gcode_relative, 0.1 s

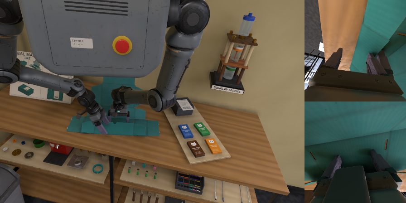R 362 -44 15, 1 0 -100, -7 -100 0, 94. L 276 28 57, -4 -42 -90, 100 -7 -1, 76. Base. Camera -571 -55 836, 81 -15 -57, -12 -99 10

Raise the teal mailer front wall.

T1 G91 G1 X0.0 Y0.0 Z0.0 A0.0 B0.0 C0.0 S94.0
T2 G91 G1 X-8.5 Y-0.2 Z9.9 A2.1 B0.0 C0.0 S76.4
